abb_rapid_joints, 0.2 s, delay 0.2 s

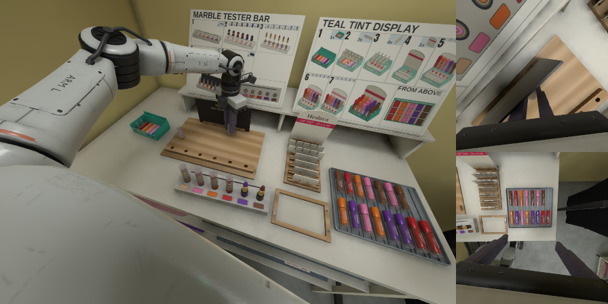R joints 124 58 -99 100 -68 107 -136, 420 -310 1131, 0 0 -100, 0 -100 0, 128. L joints 98 30 -116 60 -73 75 0, 595 270 891, 0 0 -100, -45 -89 0, 21. Torso joints 370. Base. Head 28 49. Camera 138 36 1335, 57 31 -76, 47 -88 0
T_ROB_R: MoveAbsJ [124.4,57.9,-98.6,99.6,-68.2,107.2,-136.2], vmax, fine, tool0;
T_ROB_R: g_MoveTo 128.0;
T_ROB_L: MoveAbsJ [97.8,30.3,-115.7,60.5,-72.9,74.6,-0.4], vmax, fine, tool0;
T_ROB_L: g_MoveTo 21.2;
Set_torso [369.7];
Set_base [0.0,0.0,0.0];
Set_head [28.0,49.4];

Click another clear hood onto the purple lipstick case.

T_ROB_L: MoveAbsJ [101.9,32.8,-116.2,69.3,-73.2,75.6,0.2], vmax, fine, tool0;
T_ROB_L: g_MoveTo 10.3;
Set_base [-0.1,0.0,0.0];
